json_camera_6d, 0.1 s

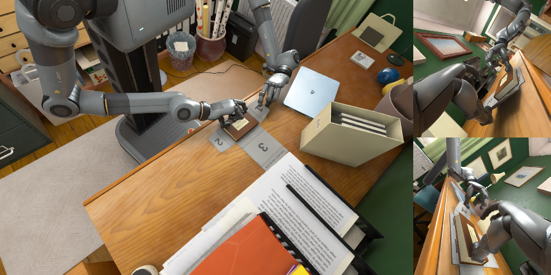R 112 -69 801, 58 47 67, 79 -54 -31, 38, tips 17 11 115, 27 86 118, 6 44 75, -13 41 66. L 226 -125 832, -25 94 23, 43 -11 90, 40, tips 16 -8 117, 27 -85 119, 6 -44 75, -13 -40 67. Base. Camera 1378, 8 -47 -88
{"right": {"position": [0.112, -0.069, 0.801], "rotation": [-0.214, -0.703, 0.678, 0.785, -0.537, -0.309], "gripper": 0.038, "thumb": [0.017, 0.011, 0.115], "index": [0.027, 0.086, 0.118], "middle": [0.006, 0.044, 0.075], "ring": [-0.013, 0.041, 0.066]}, "left": {"position": [0.226, -0.125, 0.832], "rotation": [-0.867, -0.324, 0.379, 0.432, -0.109, 0.895], "gripper": 0.040, "thumb": [0.016, -0.008, 0.117], "index": [0.027, -0.085, 0.119], "middle": [0.006, -0.044, 0.075], "ring": [-0.013, -0.040, 0.067]}, "base": [0.000, 0.000, 0.000]}

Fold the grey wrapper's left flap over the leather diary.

{"right": {"position": [0.109, -0.063, 0.812], "rotation": [-0.207, -0.715, 0.668, 0.788, -0.527, -0.320], "gripper": 0.053, "thumb": [0.027, -0.005, 0.115], "index": [0.027, 0.086, 0.119], "middle": [0.006, 0.044, 0.075], "ring": [-0.013, 0.041, 0.066]}, "left": {"position": [0.221, -0.127, 0.812], "rotation": [-0.876, -0.337, 0.346, 0.377, -0.029, 0.926], "gripper": 0.039, "thumb": [0.021, -0.009, 0.117], "index": [0.027, -0.085, 0.119], "middle": [0.006, -0.044, 0.075], "ring": [-0.013, -0.041, 0.066]}, "base": [0.000, 0.000, 0.000]}
